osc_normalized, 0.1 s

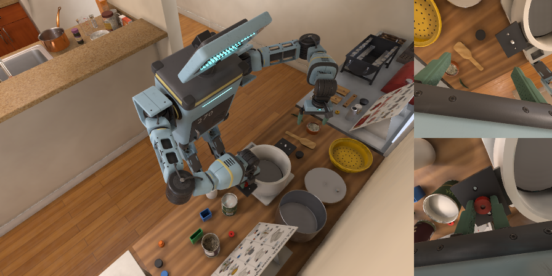R 401 -77 155, 0 0 -100, 20 98 0, 26. L 439 321 311, 0 -1 -100, -71 -71 0, 105. Base. Camera 738 -514 1209, -50 36 -79, 65 75 -7

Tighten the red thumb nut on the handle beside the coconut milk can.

[0.000, -0.001, 0.000, 0.012, -0.005, -0.320, 1.00, 0.000, 0.000, 0.000, 0.000, 0.000, 0.000, -0.90, 0.000, 0.000, 0.000]
